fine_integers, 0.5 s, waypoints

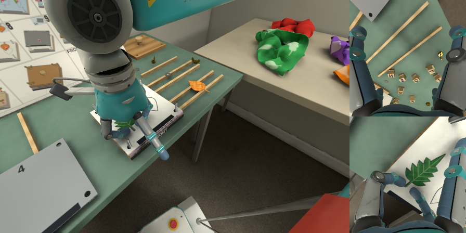R 338 -48 826, 4 1 -100, 30 -95 0, 14, tips 0 -14 112, 93 0 111, 0 14 112, -96 0 108. L 295 343 929, 0 0 -100, -94 -35 0, 126, tips 0 86 115, 85 0 115, 0 -86 115, -86 0 115. Base. Head -30 50. Camera 143 -39 1074, 56 -32 -77, -50 -87 0
33843,-4779,82604,-31006,-4770,-617,1437,0,-1354,11159,9307,0,11133,0,1422,11165,-9634,0,10843,29494,34329,92934,-25831,17853,39,12610,0,8597,11490,8537,0,11519,0,-8582,11481,-8590,0,11482,0,0,0,-5245,8732

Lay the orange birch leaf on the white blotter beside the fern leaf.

33863,-4951,85357,-31005,-4771,-618,1437,0,-1363,11164,9476,0,10959,0,1436,11161,-9623,0,10854,29493,34328,92933,-25831,17852,38,12610,0,8575,11441,8571,0,11498,0,-8551,11459,-8522,0,11500,-1,-2,1,-5240,8732
